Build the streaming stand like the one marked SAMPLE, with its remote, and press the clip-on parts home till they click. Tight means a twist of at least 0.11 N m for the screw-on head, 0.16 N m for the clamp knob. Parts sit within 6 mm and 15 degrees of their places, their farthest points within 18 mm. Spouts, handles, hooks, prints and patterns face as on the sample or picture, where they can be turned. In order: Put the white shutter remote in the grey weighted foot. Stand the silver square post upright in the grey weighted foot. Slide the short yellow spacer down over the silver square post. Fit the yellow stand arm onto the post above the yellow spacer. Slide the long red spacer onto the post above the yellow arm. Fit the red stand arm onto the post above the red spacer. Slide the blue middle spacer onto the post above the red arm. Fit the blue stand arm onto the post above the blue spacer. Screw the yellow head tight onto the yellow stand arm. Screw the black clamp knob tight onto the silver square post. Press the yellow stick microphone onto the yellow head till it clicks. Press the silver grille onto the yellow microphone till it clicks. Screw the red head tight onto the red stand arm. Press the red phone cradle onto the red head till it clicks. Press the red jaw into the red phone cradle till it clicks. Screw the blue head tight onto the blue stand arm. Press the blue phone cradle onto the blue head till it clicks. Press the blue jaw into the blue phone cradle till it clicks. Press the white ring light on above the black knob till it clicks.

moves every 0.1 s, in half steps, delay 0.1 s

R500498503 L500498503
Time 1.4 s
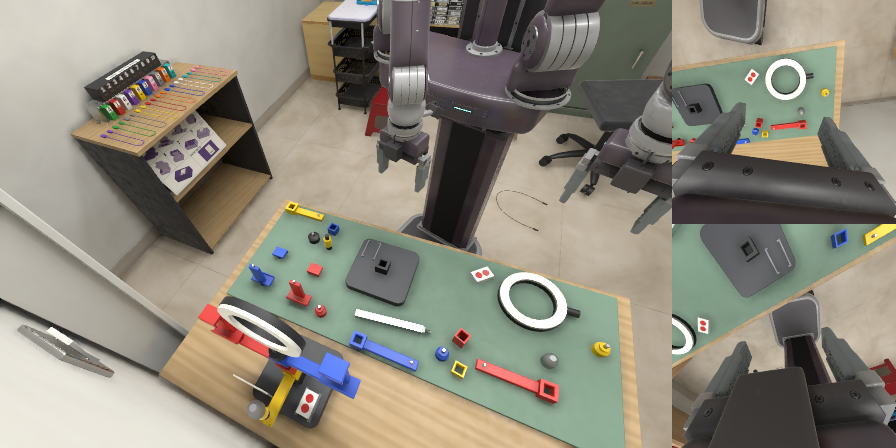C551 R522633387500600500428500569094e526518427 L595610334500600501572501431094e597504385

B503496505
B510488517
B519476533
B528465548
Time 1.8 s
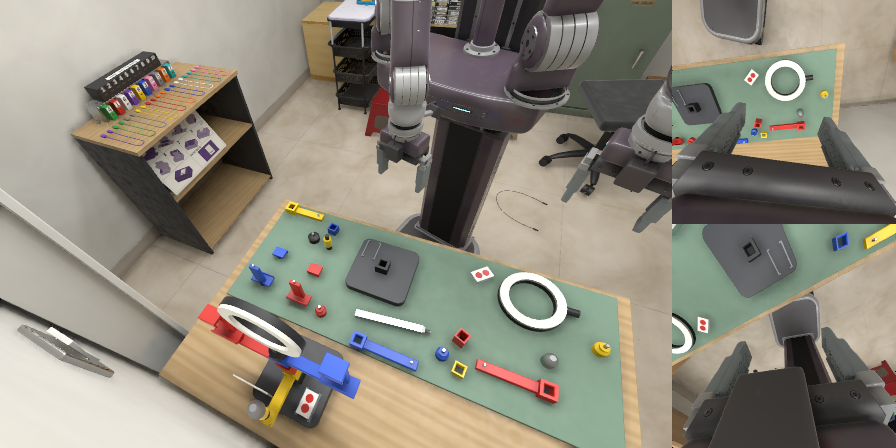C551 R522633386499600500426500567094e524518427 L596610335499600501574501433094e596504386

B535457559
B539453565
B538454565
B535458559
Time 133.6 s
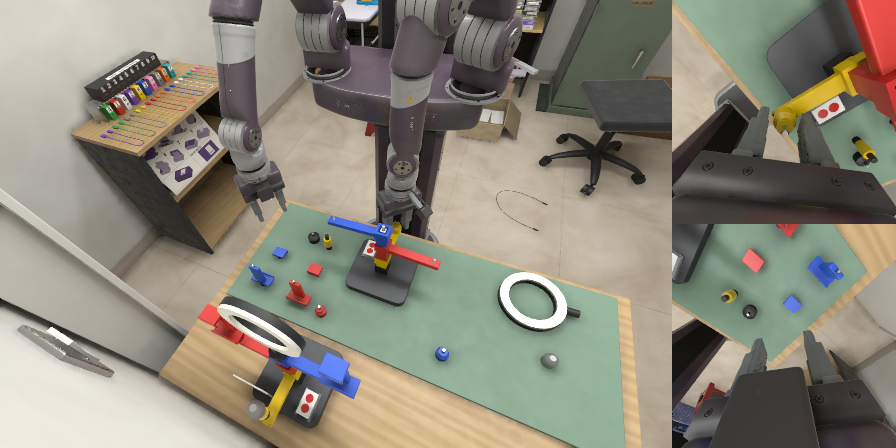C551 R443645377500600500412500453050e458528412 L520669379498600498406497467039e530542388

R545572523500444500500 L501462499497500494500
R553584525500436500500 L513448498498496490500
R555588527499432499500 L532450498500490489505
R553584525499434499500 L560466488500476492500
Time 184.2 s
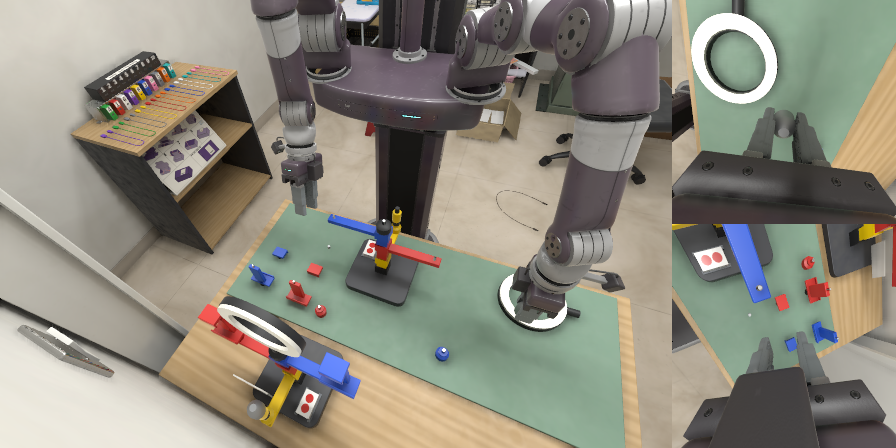C551 R461642376493594466446468423033e470521409 L574661317501600498458499409026e573542350

R462496500521514495500 L471488536501510501500
R469496501514510497500 L480492528501510501500
R465498505514512497500 L480492528500508500500
R463500507515510495500 L477492528500508500500
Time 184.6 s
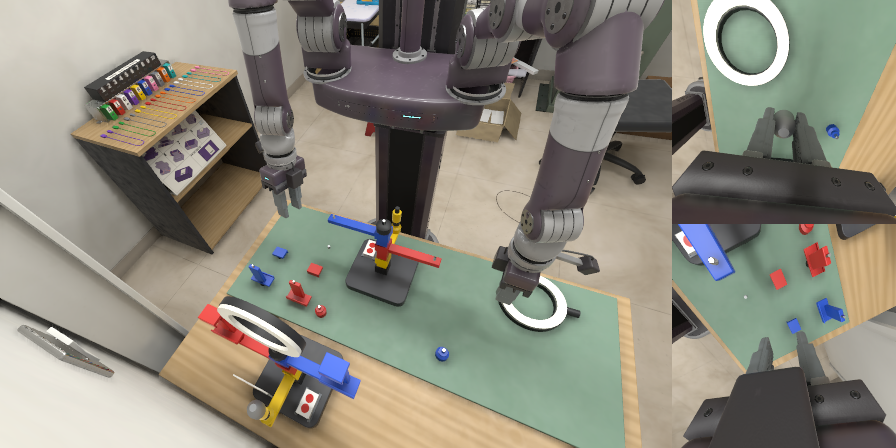C551 R453642377494598481436482425033e464520409 L568658324501600498451499413026e568536353

R468500505514510494500 L475492529500508500500
R469500504514510494500 L471490536500512500500
R463498504517512494500 L452484560500520500500
R462498505518512492500 L432478581500530500500
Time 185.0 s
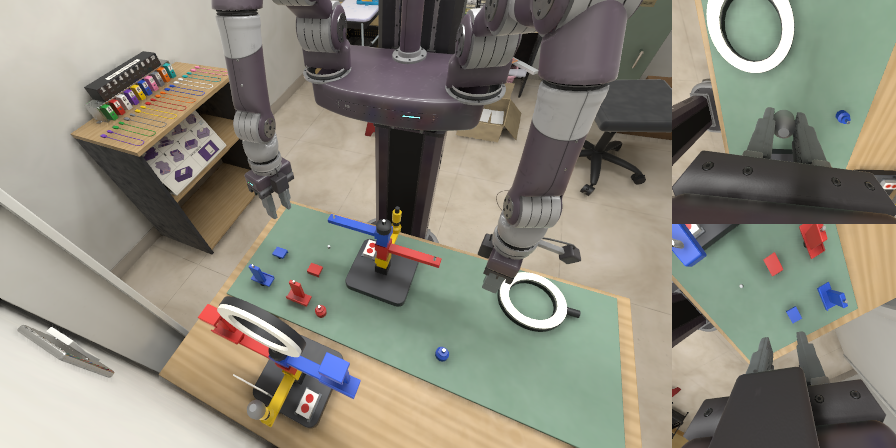C551 R446642377497600493430493429033e460521408 L562657331501600498445499417026e564533356

R473498505513508495500 L421474596500536500500
L418474602500540500500
Re497500492 L420474600500546500500
L420476600500548500500
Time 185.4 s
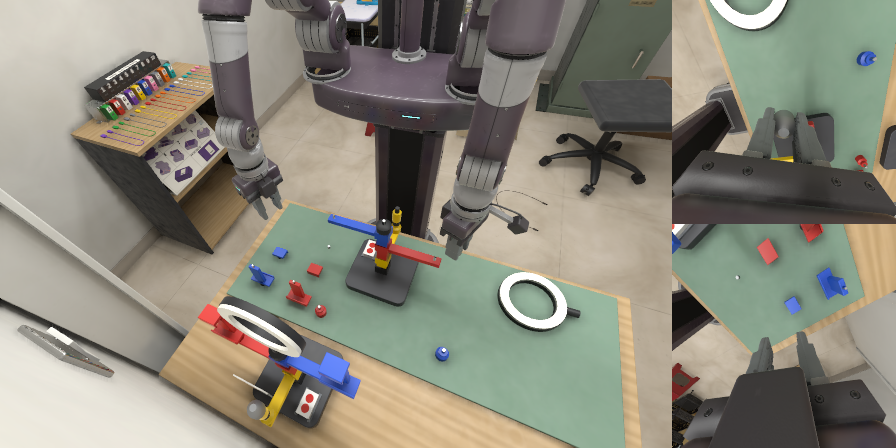C551 R442642378500600500427500432033e456523408 L546651349501600497425499434026e552525364

L420478603499552501500
L421480604499554501500
L424480599501556501500
L432484590501552501500
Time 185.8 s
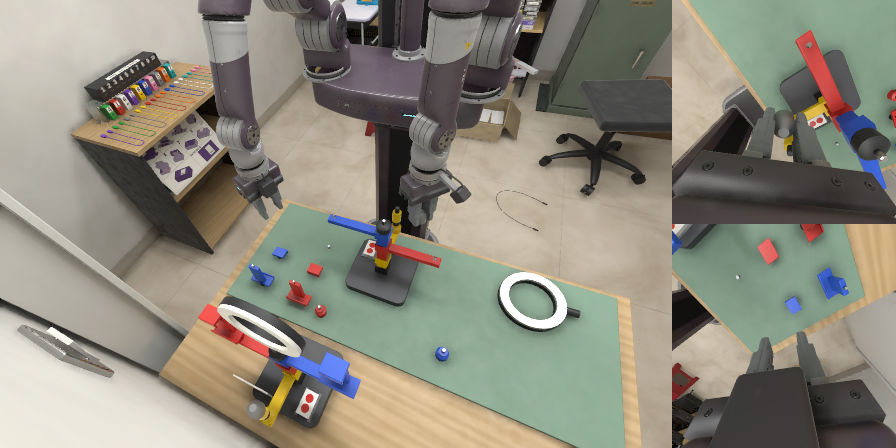C551 R442642378500600500427500432033e455523407 L530646369500600495406498466026e541520383

L448488567501542501500
L468492546501528501500
L485496525501514501500
L496500510
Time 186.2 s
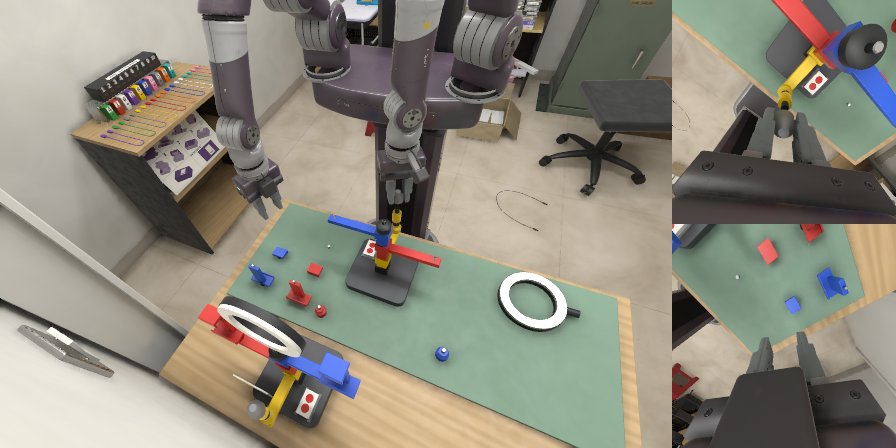C551 R442642378500600500427500432033e455523407 L520643381499600496400498492026e533517394

hold
hold
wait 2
R503500500
hold
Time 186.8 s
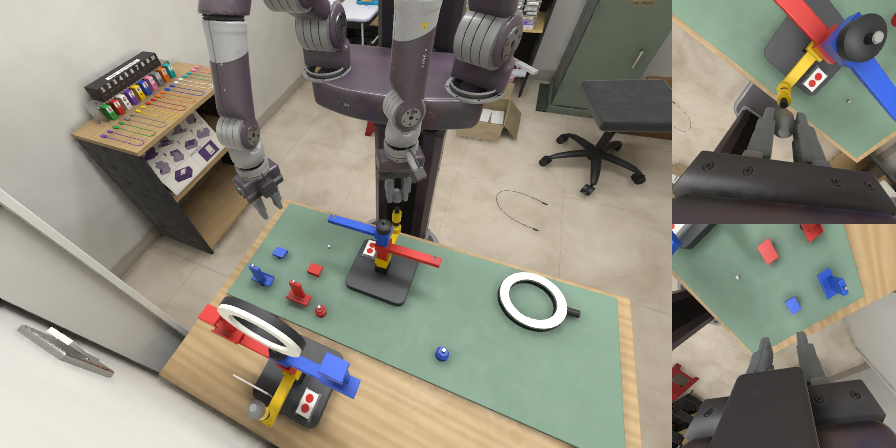C551 R442642378500600500427500432033e455523407 L520643382498600496400498492026e532517394

hold
L501500499
L504502493
L507504484501500501500
L507510484
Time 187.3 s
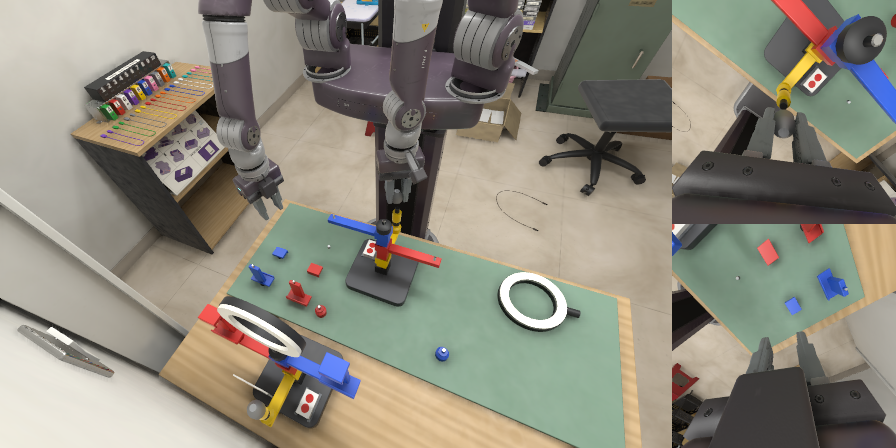C551 R442642378500600500427500432033e456523406 L520644381498600496400498492026e532517393

R501498501 L504514487
L503514494
L501514501
L499516507
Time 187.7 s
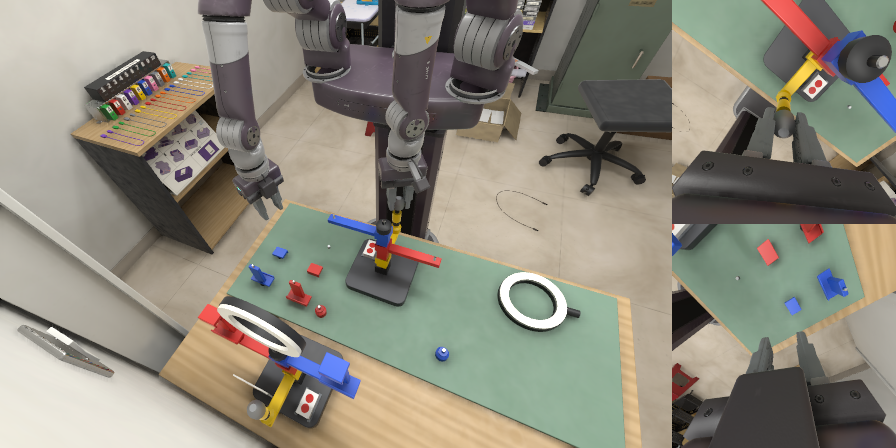C551 R442642377500600500427500432033e456523407 L521646378498600497400498492026e532520389

L499516507499500501500
L502516504
L501516501
L501516501496500502500
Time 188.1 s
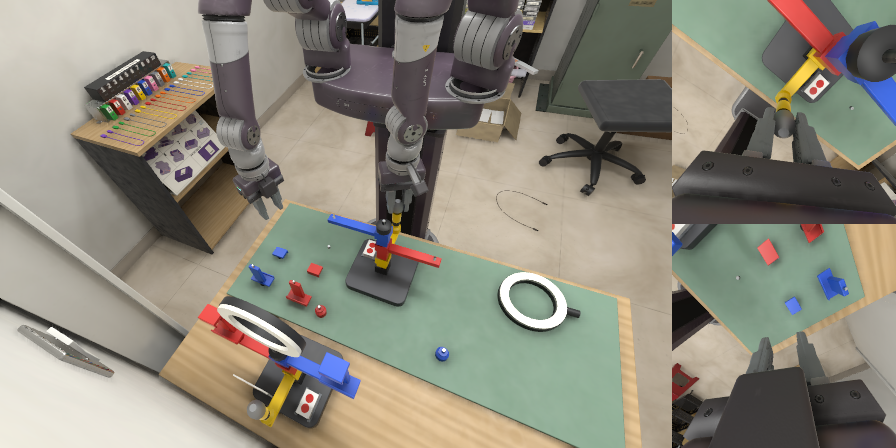C551 R442642378500600500427500432033e456523407 L520650379497600496400497492026e532523390

L503514503492500503500
L503508506
hold
hold
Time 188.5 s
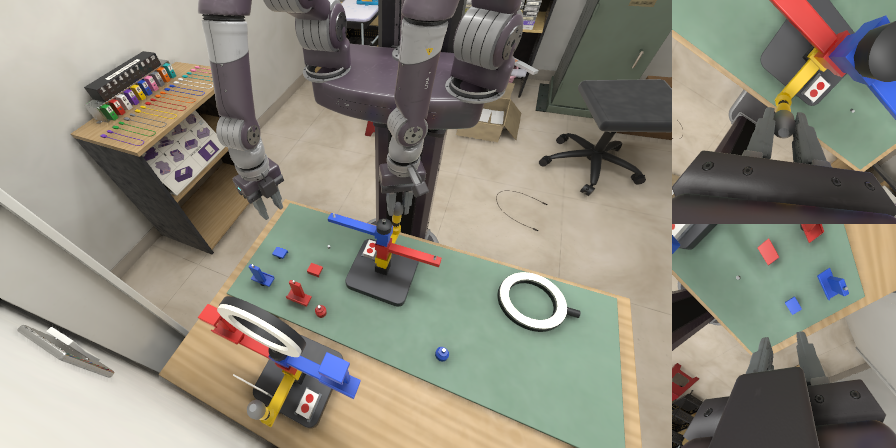C551 R442642378500600500427500432033e456523407 L521653380496600492400495492026e537527396

hold
Re502502507 L503510503494500503500
L503518506490500505500
L503524506489500506500
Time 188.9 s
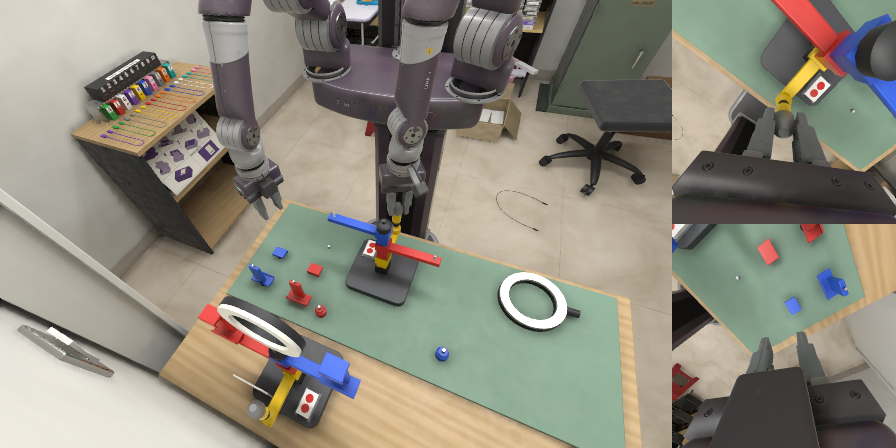C551 R442643377500600500427500432033e456523407 L521653380495600492400495492026e538528397

L504528501489500506500
L501526499
hold
hold
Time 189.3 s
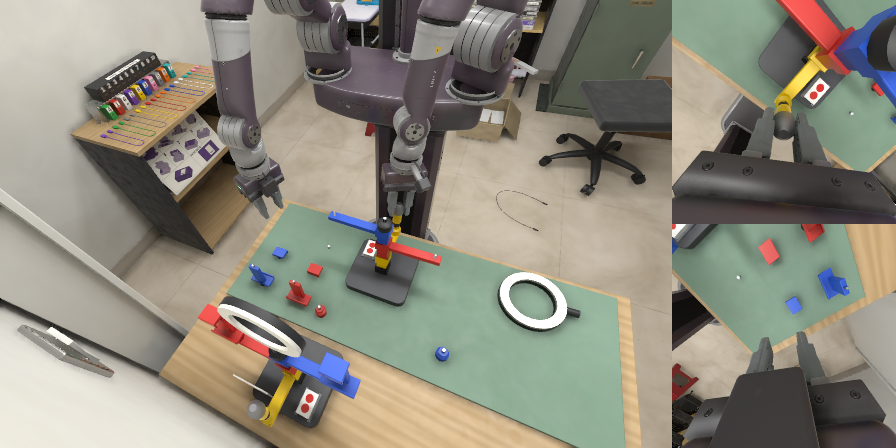C551 R442642378500600500427500432033e456524407 L521656381492598484401490493027e546534406

hold
hold
hold
hold
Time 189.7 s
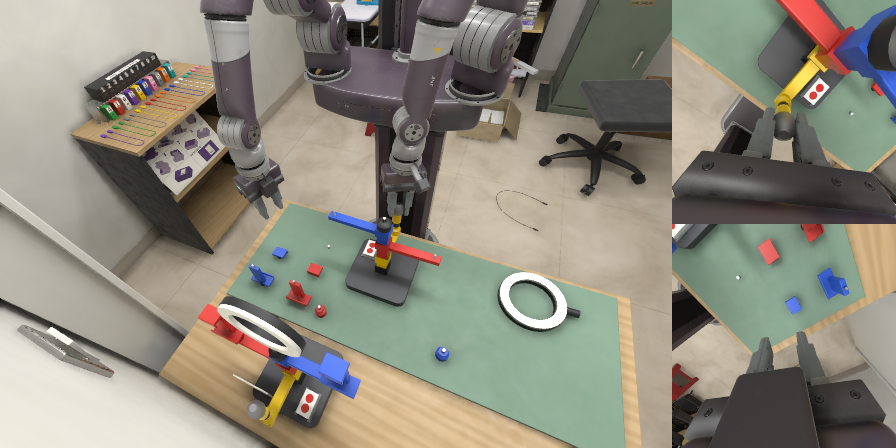C551 R442642378500600500427500432033e456524407 L521656381492598484401491493026e546534406

hold
hold
hold
hold
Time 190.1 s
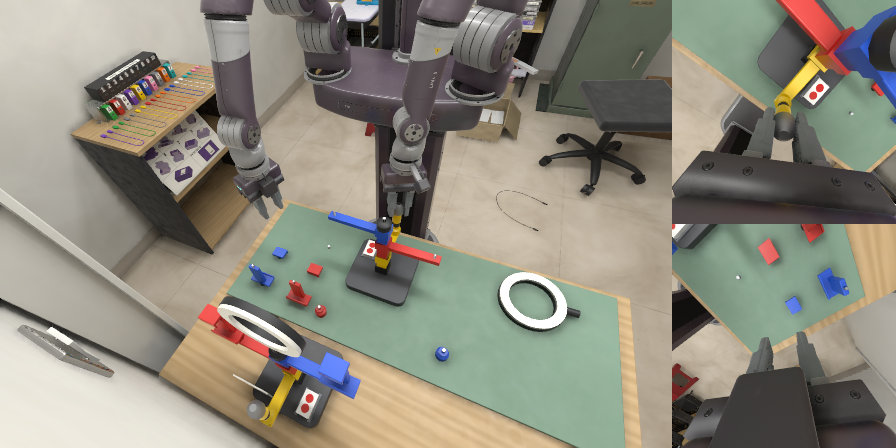C551 R442642378500600500427500432033e456524407 L521656381492598484401490493026e546534406

hold
hold
hold
hold
hold
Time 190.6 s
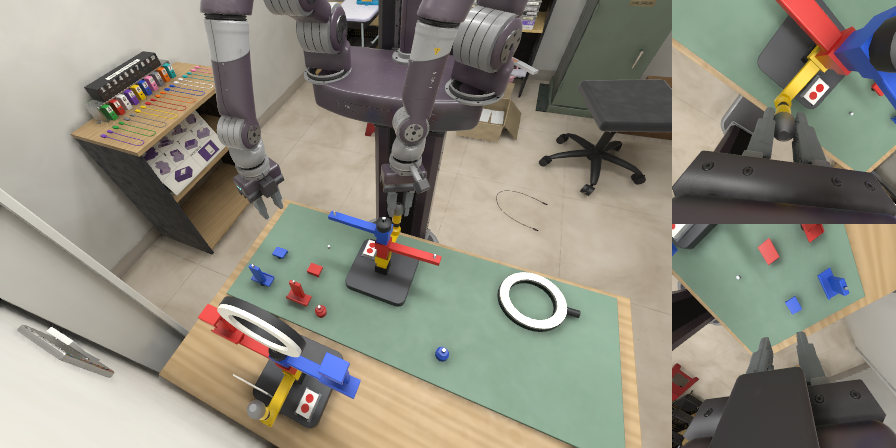C551 R442642378500600500427500432033e456524407 L521656381492598484401490493026e546534406

hold
hold
hold
hold
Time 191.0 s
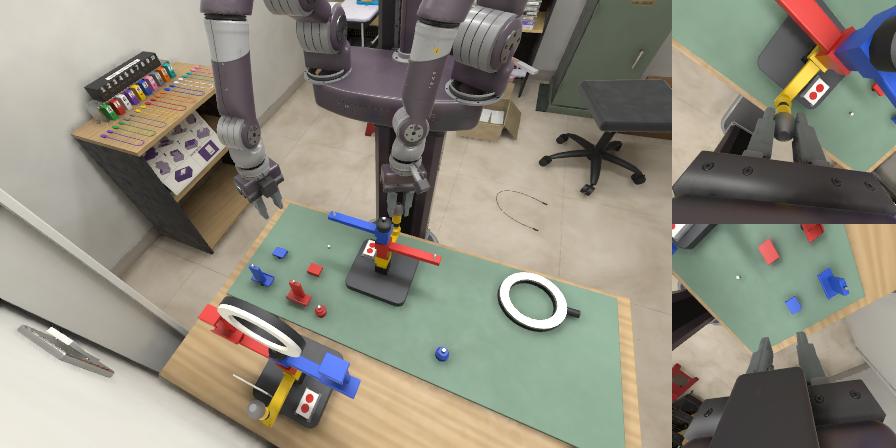C551 R442642378500600500427500432033e456524407 L521656381492598484401491493026e546534406

hold
hold
hold
hold
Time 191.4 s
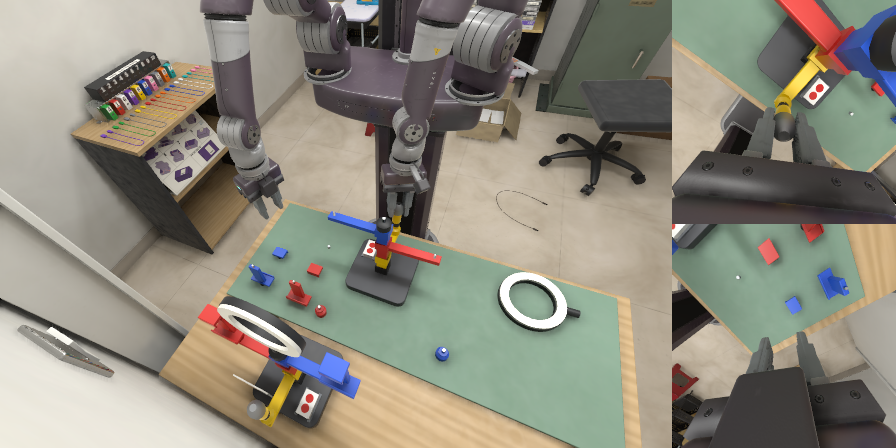C551 R442642378500600500427500432033e456524407 L521656381492598484401490493026e546534406

hold
hold
hold
hold
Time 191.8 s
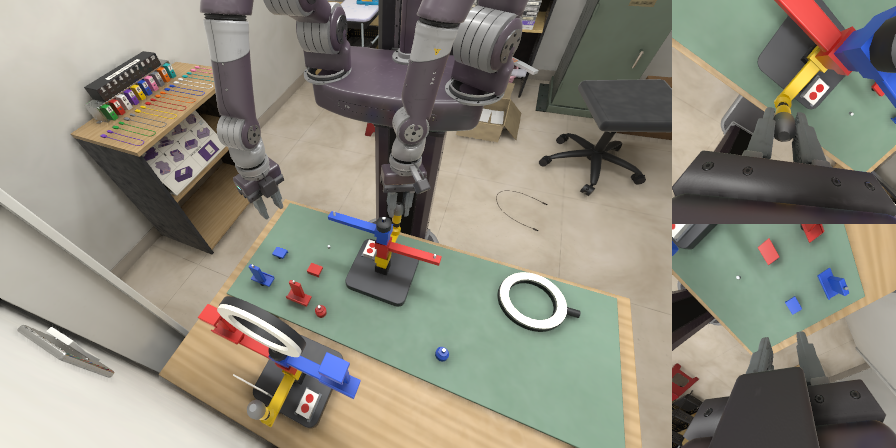C551 R442642378500600500427500432033e456524407 L521656381492598484401491493026e546534406

hold
hold
hold
hold
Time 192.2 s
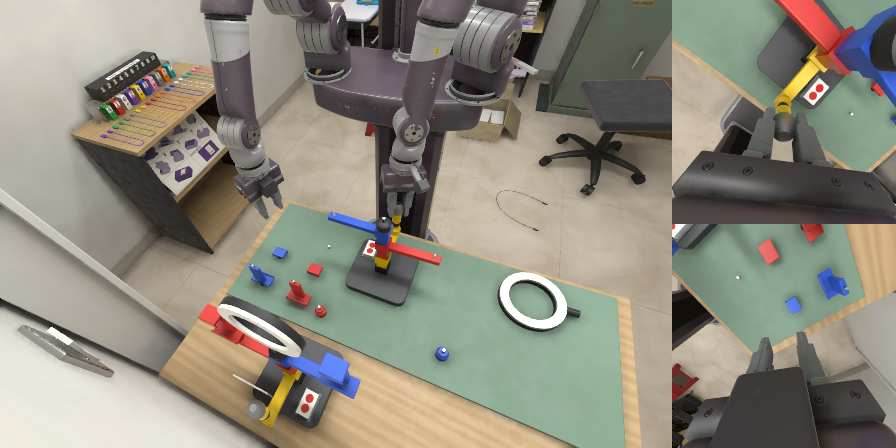C551 R442642378500600500427500432033e456524407 L521656381491598484401490493026e546534406

hold
hold
hold
hold
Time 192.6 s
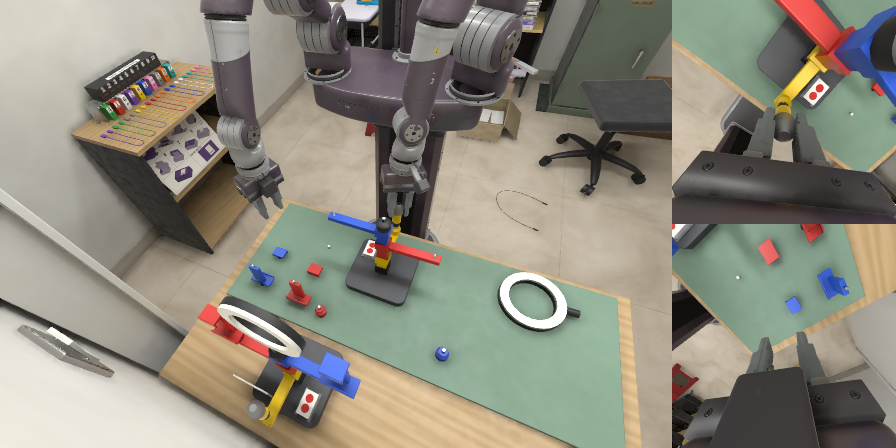C551 R442642378500600500427500432033e456524407 L521656381491598484401490493026e546534406

hold
hold
hold
hold
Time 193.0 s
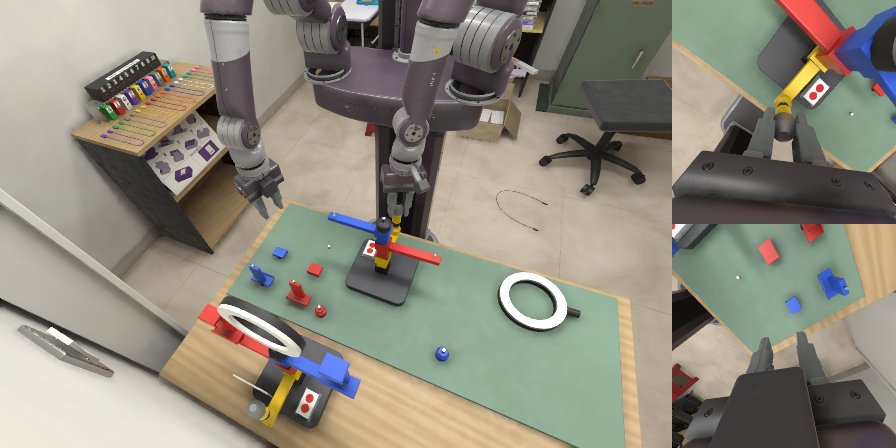C551 R442642378500600500427500432033e456524407 L521656381492598484401490493026e546534406

hold
hold
hold
hold
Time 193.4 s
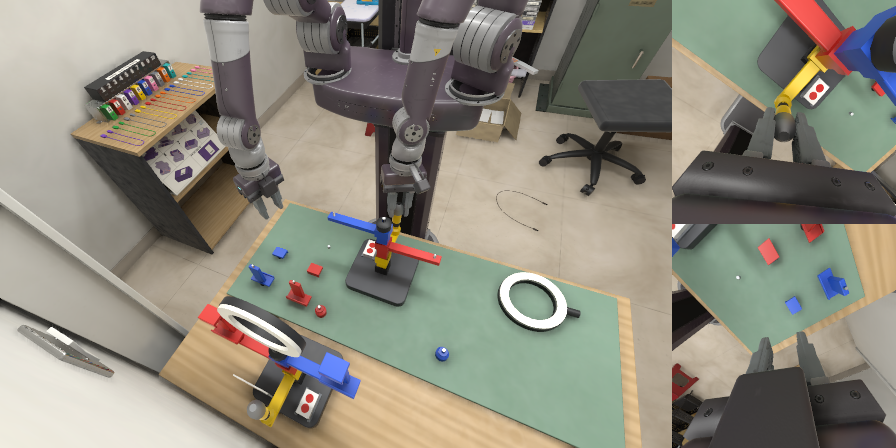C551 R442642378500600500427500432033e456524407 L521656381492598484401490493026e546534406

hold
hold
hold
hold
hold
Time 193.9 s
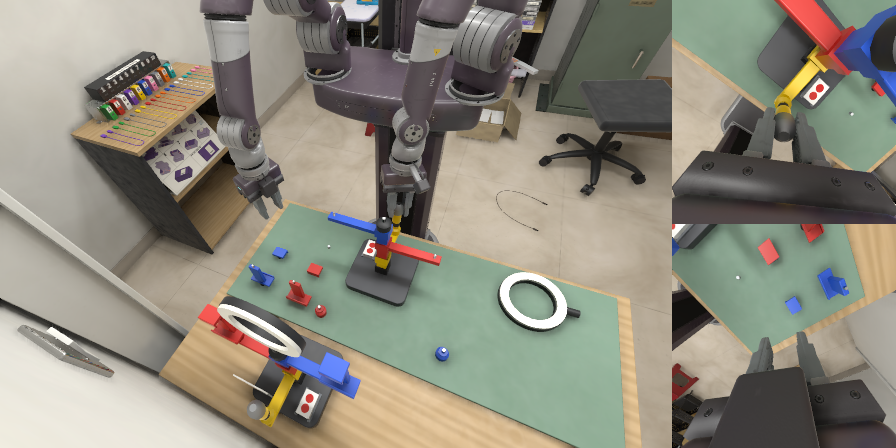C551 R442642378500600500427500432033e456524407 L521656381492598484401490493026e546534406

hold
hold
hold
hold
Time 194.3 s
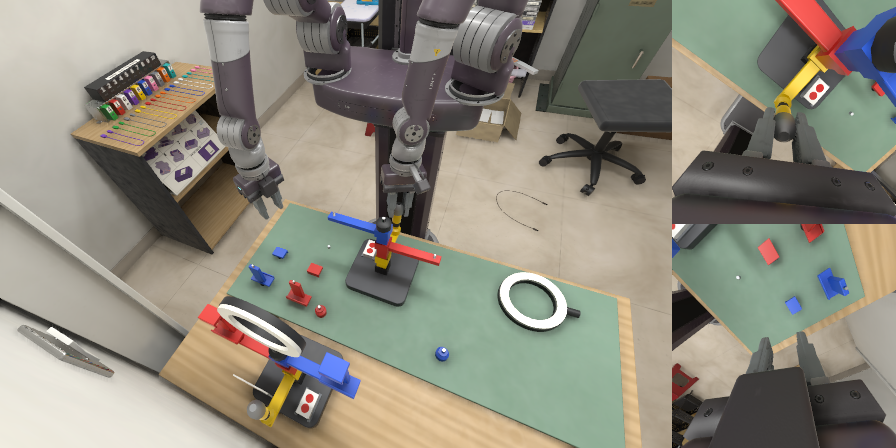C551 R442642378500600500427500432033e456524407 L521656381491598484401490493026e546535406

hold
hold
hold
hold
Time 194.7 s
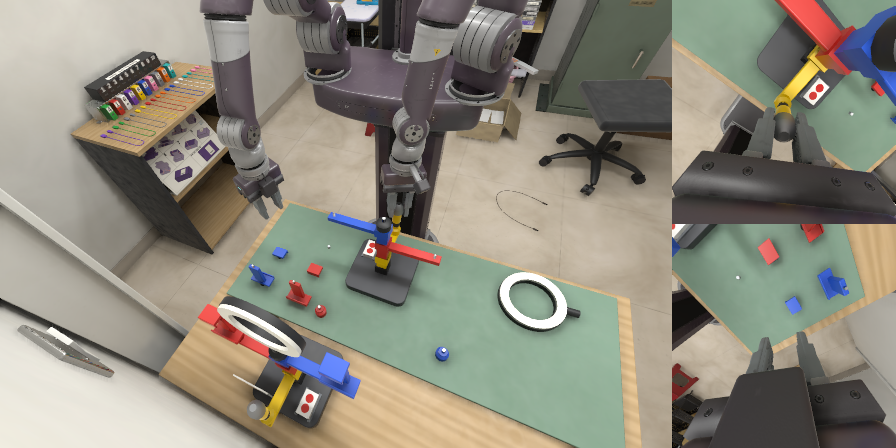C551 R442642378500600500427500432033e456524407 L521656381491598484401490493026e546535406

hold
hold
hold
hold
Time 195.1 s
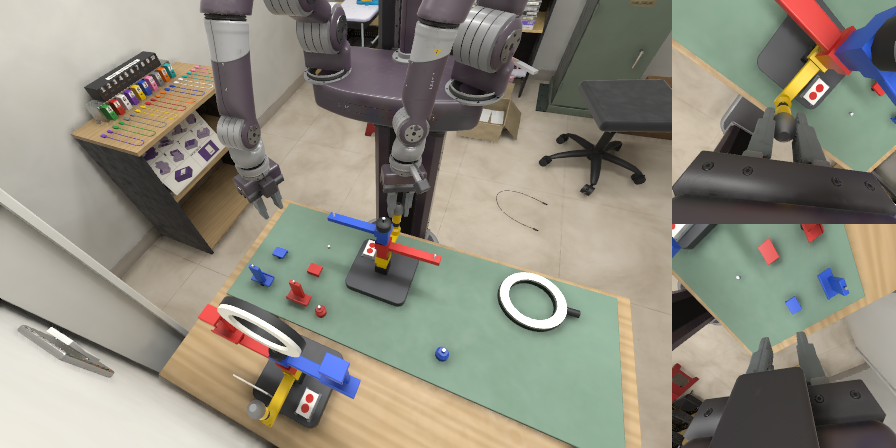C551 R442642378500600500427500432033e456524407 L521656381491598484401490493026e546535406

hold
hold
hold
hold
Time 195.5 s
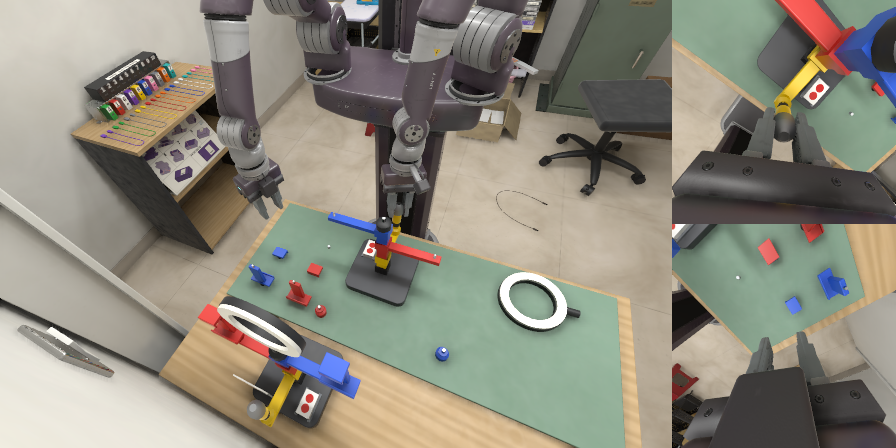C551 R442642378500600500427500432033e456524407 L521656381491598484401490493026e546535406

hold
hold
L503496497508500497500
L500484494515500492500
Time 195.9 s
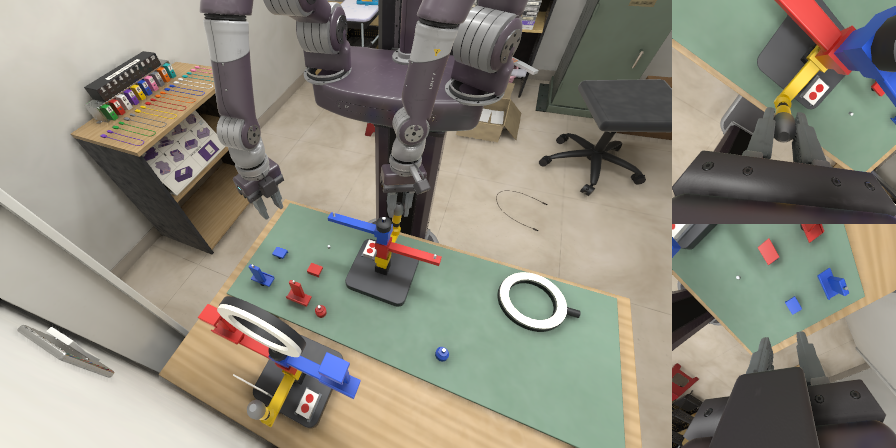C551 R442642378500600500427500432033e456524407 L521656381492598485401490493026e546535406

L498480493518500490500
L498478493517498491513
L500484497511498494500
hold
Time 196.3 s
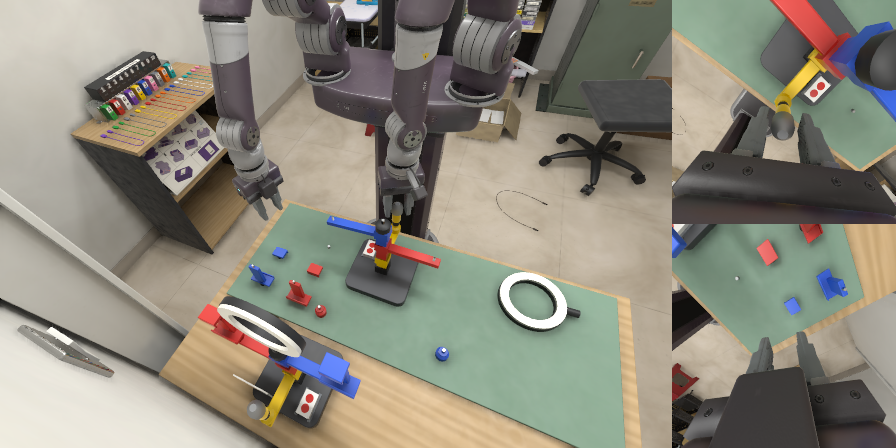C551 R442642377500600500427500432033e456524407 L520652378498600497400497492039e533526391

L501484501503500497500
L504466501501500493500
Re500502500 L513458495502494489500e490460488
Re501502501 L524458486504486490500e504460481
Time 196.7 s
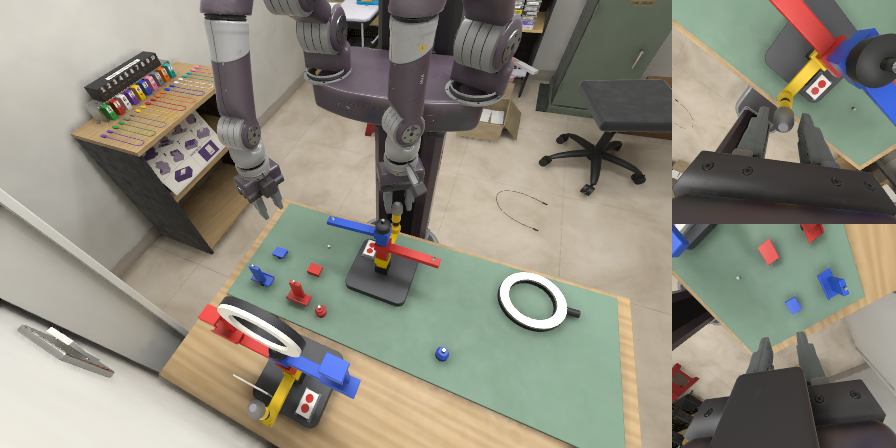C551 R442642378500600500427500432033e456523407 L520647378501600499400501491039e529522388

L543470466504470493500
L563486444501452499500
L580496427499440501500
L586498417497436503500
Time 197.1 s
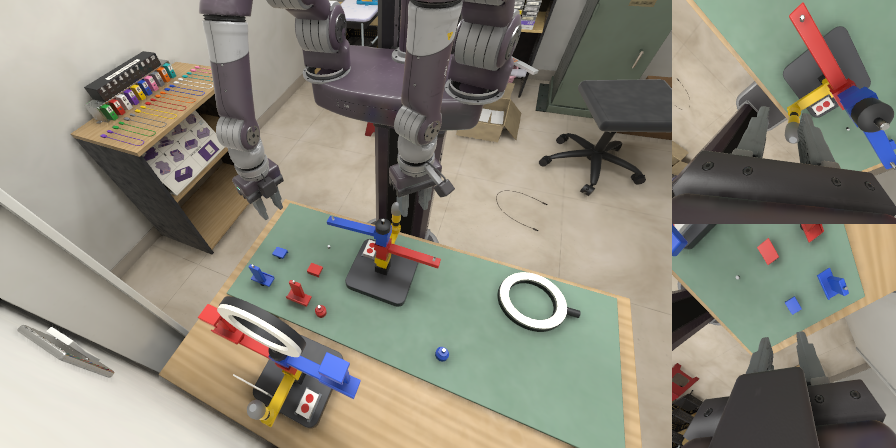C551 R442642378500600500427500432033e456524408 L530642370505600502406505466039e534516381

L588496412497436503500
L589496411497436500500
L589496411497440500500
L591498412497444500500
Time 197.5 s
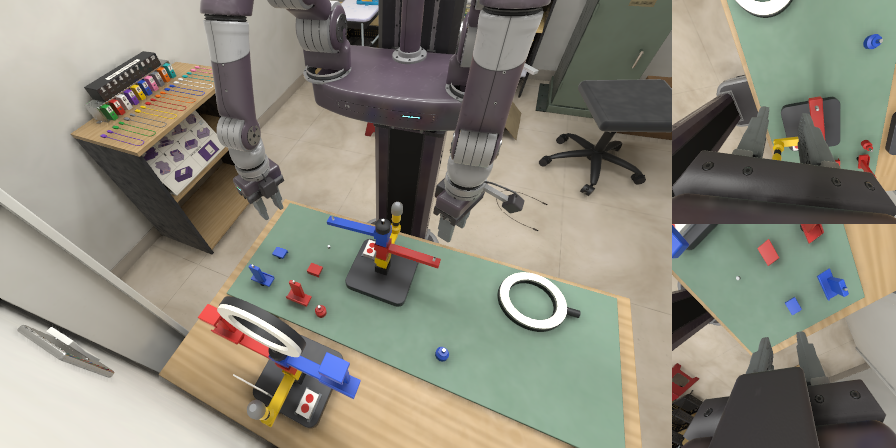C551 R442642378500600500427500432033e456524408 L548642351502600502430503428039e550517371

L588498415496448502500
L584498419496454499500
L570498434496464499500
L551498452496474499500
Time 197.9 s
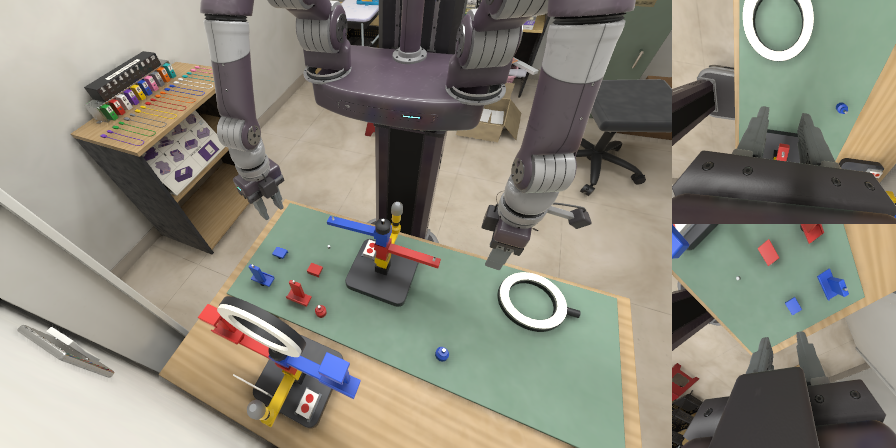C551 R442642378500600500427500432033e456524408 L565642334500600501459501409039e565520364

L530498474499484499500
L512498490499494499500
hold
hold
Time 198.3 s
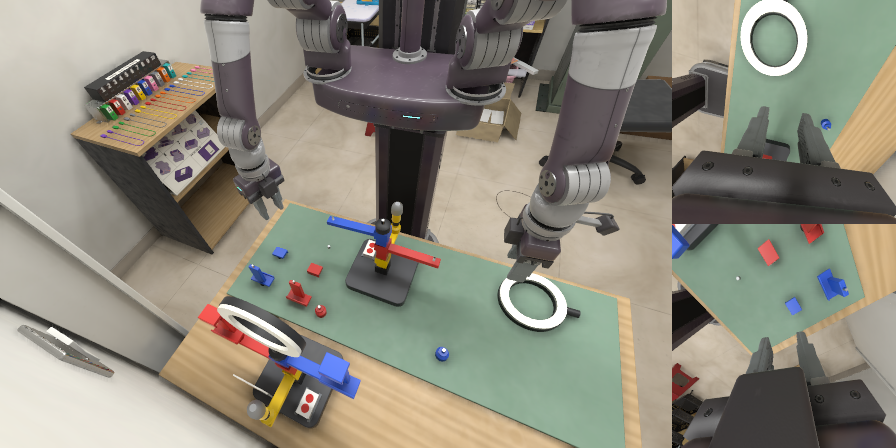C551 R442642378500600500427500432033e456524408 L570642329500600500468500405039e569522362

hold
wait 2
L497498503
hold
hold
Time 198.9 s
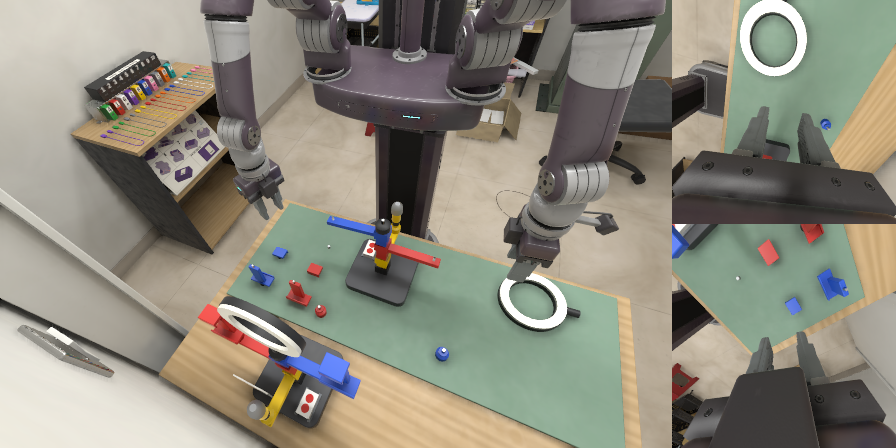C551 R442642378500600500427500432033e456524408 L570642329500600500468500405039e569522362

hold
B500499500
B501490500
B502479500
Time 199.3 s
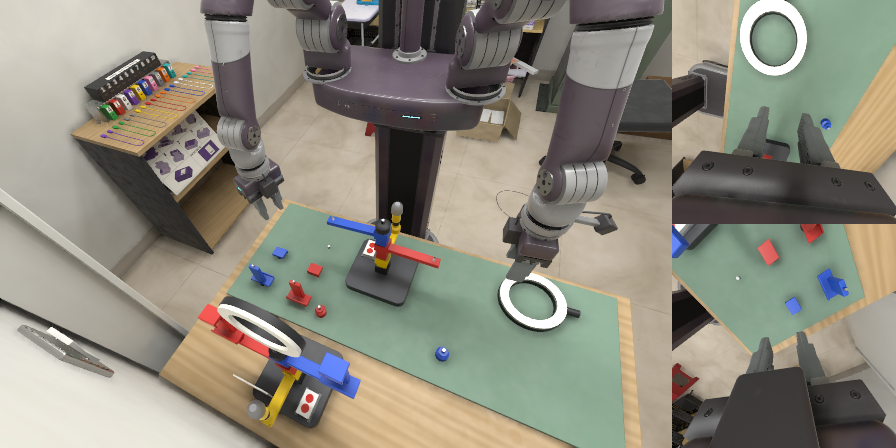C551 R442642378500600500427500432033e456524408 L569642329500600500468500405039e569522363

B503472500
B502478500
hold
hold
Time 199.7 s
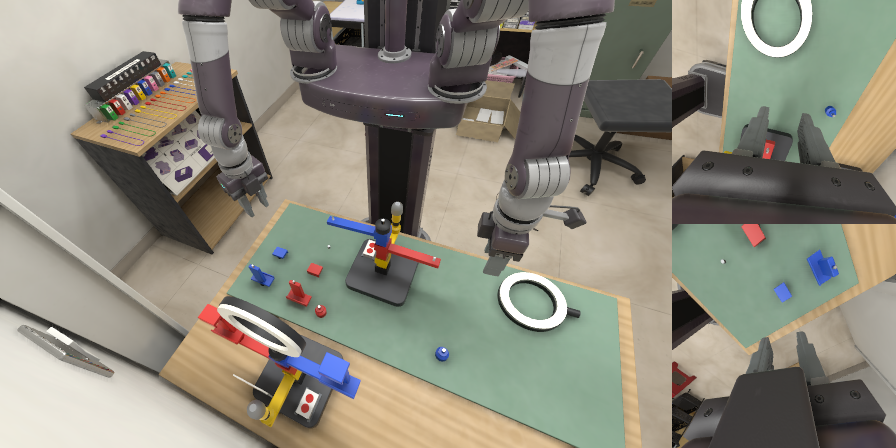C551 R431643381501600500427501432033e447524411 L558642333501600500467500405039e560522366

hold
hold
hold
hold
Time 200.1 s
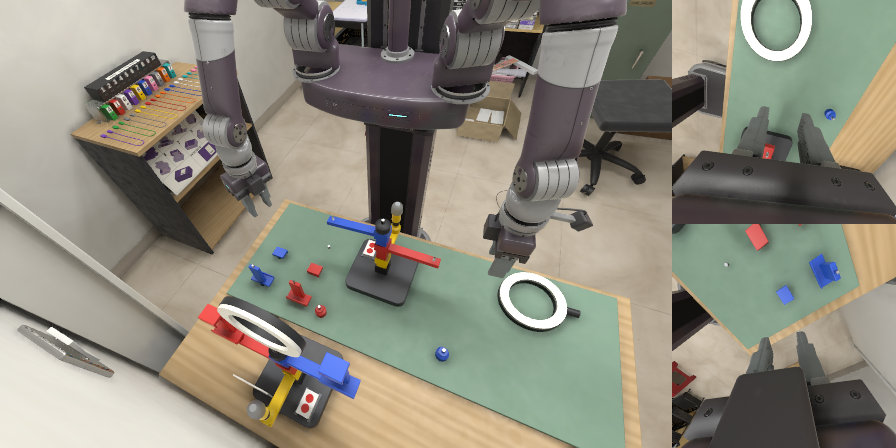C551 R435642380499600500427500432033e447524411 L562643332499600500468500405039e560522366

hold
hold
hold
L486506498500486500505
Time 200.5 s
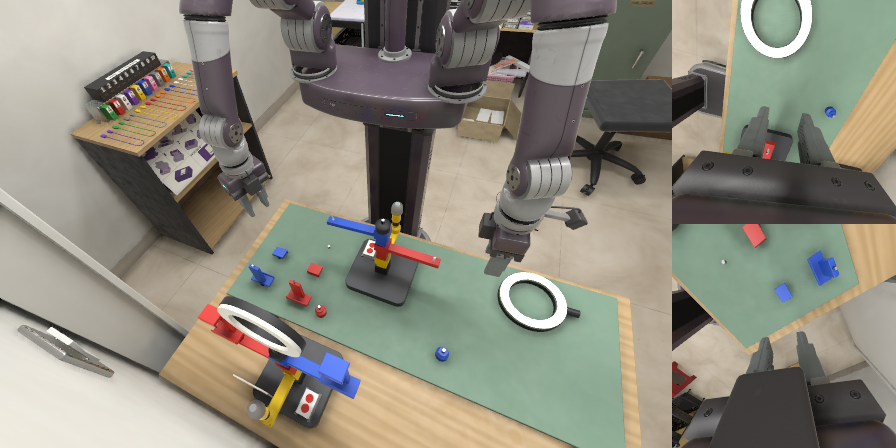C551 R433642381500600500427500432033e447524411 L560642332500600500468500405039e560522366

L463512493500470500500
L435520488500452500500
L419528484499438501500
L407532482499428501500
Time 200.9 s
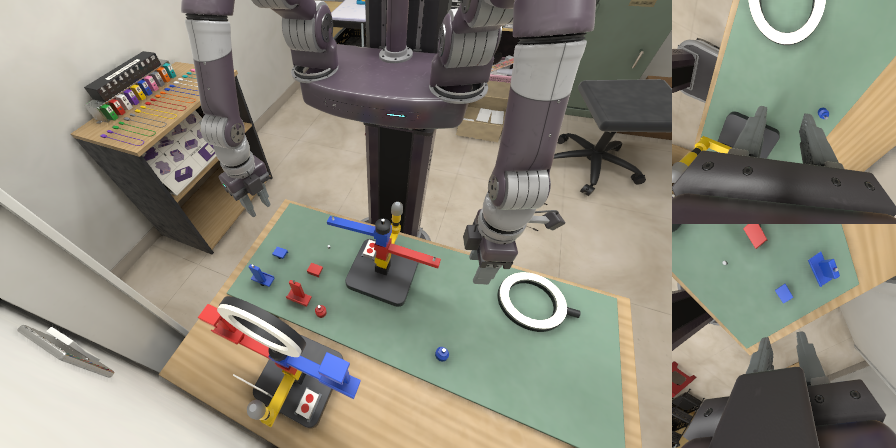C551 R433642381500600500427500432033e447524411 L551646330500600500492500400044e555525364

L406532480499424501500
L406532480499422501500
L406532480499422501500
L407532482499422501500
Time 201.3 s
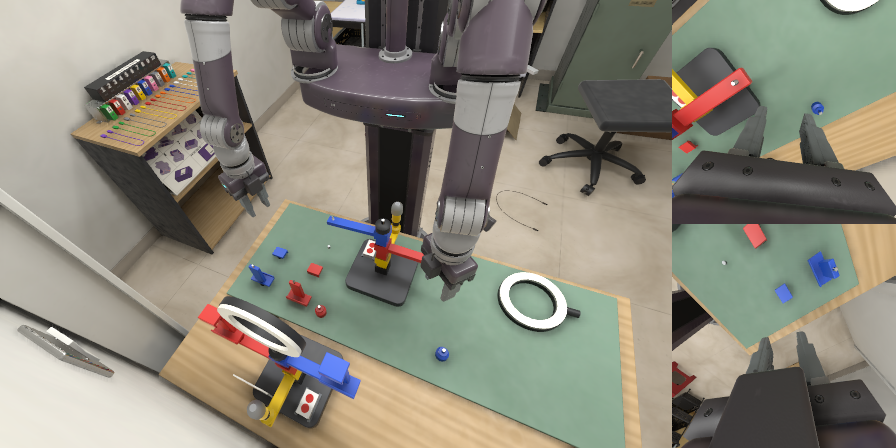C551 R433642381500600500427500432033e447524411 L532653326501600500545500411044e543533360

L409532486499422501500
L408532490497422503500
L408532496497420503500
L410532503499422504500
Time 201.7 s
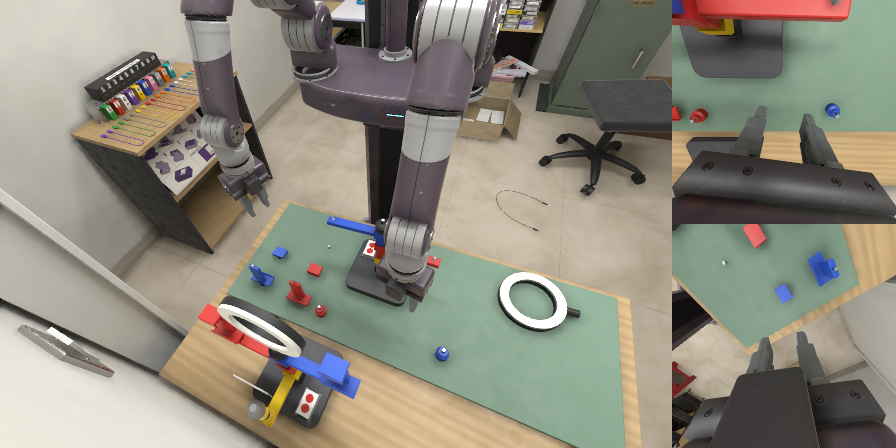C551 R433642381500600500427500432033e447524411 L513660323501600500586499448044e530542359

L411532507500422503500
L410530511500422503500
L409530516499422501500
L409530521497422503500
